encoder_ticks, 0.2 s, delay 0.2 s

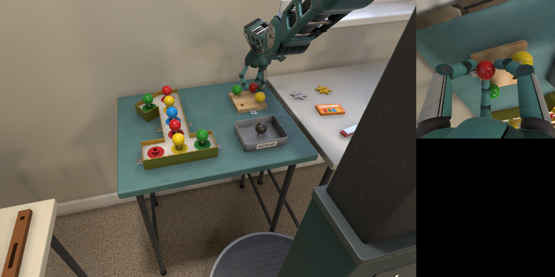R joints 6 39 40 -27 -53 -129, 602 -83 51, -7 6 -100, -70 70 9, 38, tips 0 -27 153, 23 13 153, -23 14 153. Torso joints 724. Base. Camera -258 323 637, 71 -18 -68, -25 -97 -1
2112,2488,2500,1742,1441,577,38,0,-27,153,23,13,153,-23,14,153,724,0,0,2048

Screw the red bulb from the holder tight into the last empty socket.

2112,2488,2500,1742,1440,577,18,0,-7,143,-2,-1,138,2,-1,139,724,0,0,2048
